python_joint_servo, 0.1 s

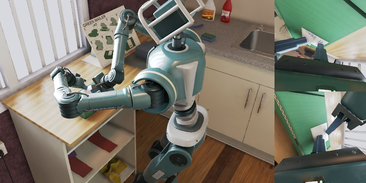R joints 114 -10 -121 108 -117 81 45, 439 49 983, 74 -13 -66, 65 -12 75, 0. L joints 87 35 -96 83 -52 61 -55, 495 43 981, -16 -66 -73, 99 -5 -16, 0. Torso joints 416. Base. Camera -248 1047 1832, 33 -74 -59, -92 -40 -1
right.servo_j([1.983, -0.174, -2.112, 1.880, -2.049, 1.408, 0.779])
right.gripper.move(0.000)
left.servo_j([1.512, 0.606, -1.667, 1.442, -0.908, 1.065, -0.953])
left.gripper.move(0.000)
torso.move(0.416)
base.move(0.000, 0.000, 0.000)

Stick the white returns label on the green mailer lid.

right.servo_j([2.006, -0.157, -2.081, 1.897, -2.018, 1.412, 0.758])
left.servo_j([1.504, 0.598, -1.674, 1.433, -0.914, 1.064, -0.954])
